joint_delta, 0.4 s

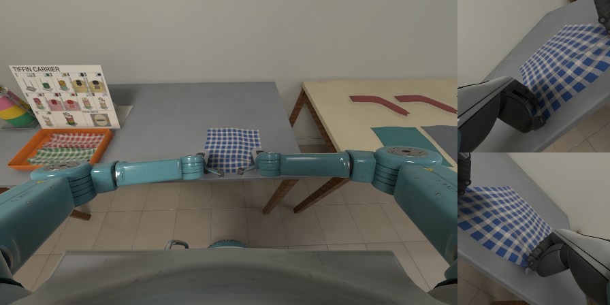R joints 64 31 -99 103 18 -71 93, 463 -112 25, 0 0 -100, 100 -4 0, 0, tips 13 48 121, 20 54 125, 4 52 124. L joints 55 30 -90 101 13 -73 88, 460 100 15, 0 0 -100, -100 -5 0, 24, tips 15 -27 124, 21 -66 125, 4 -66 125. Torso joints 346. Base. Head 0 55. Camera 127 0 611, 57 0 -82, 0 -100 0

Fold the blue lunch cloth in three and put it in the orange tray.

R498490502497499493502500t505521489i499481491m501494497 L500500500500500500500499t500500501i500500500m500500500 E500500
